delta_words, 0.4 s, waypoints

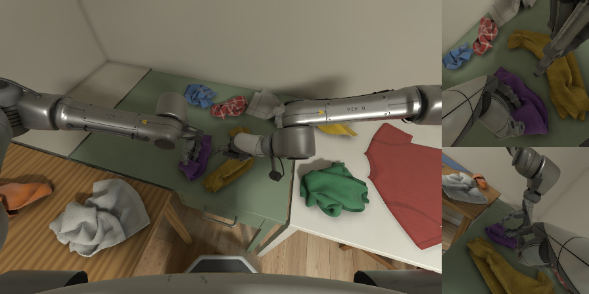R 43 539 343, -21 97 12, -85 -24 47, 0, tips 27 86 102, 31 119 131, 5 43 70, -11 41 64. L -112 575 370, -17 89 -42, -34 -46 -82, 29, tips 15 -27 134, 25 -72 136, 6 -73 135, -11 -75 131. Base. Head 0 53. Camera 1390, 0 80 59, 100 0 0

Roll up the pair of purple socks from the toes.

R right 0t500500501i500500500m500500499r500500500 L right 1 down 3 away 3 close 15t501494500i500510500m500508500r500507500 B500500500 E500500
